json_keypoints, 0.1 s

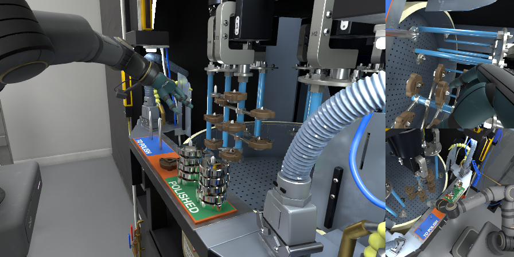R 551 70 1021, 48 -53 -70, 75 66 1, 54, tips 13 -7 104, 13 82 106, 5 37 62. Base. Camera 283 -549 1163, 41 86 -29, 90 -43 1
{"arm": {"points": [493.7, 133.3, 1105.4, 523.5, 45.6, 1020.8, 578.5, 94.4, 1021.4], "thumb": [13.0, -6.7, 103.9], "index": [12.7, 82.1, 105.9], "middle": [5.1, 36.7, 61.8]}, "base": [0.0, 0.0, 0.000]}

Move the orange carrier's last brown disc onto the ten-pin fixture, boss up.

{"arm": {"points": [442.9, 96.8, 1080.5, 472.8, 9.2, 995.8, 527.2, 58.4, 995.9], "thumb": [13.0, -6.9, 103.9], "index": [12.5, 85.7, 104.6], "middle": [5.1, 36.6, 62.5]}}
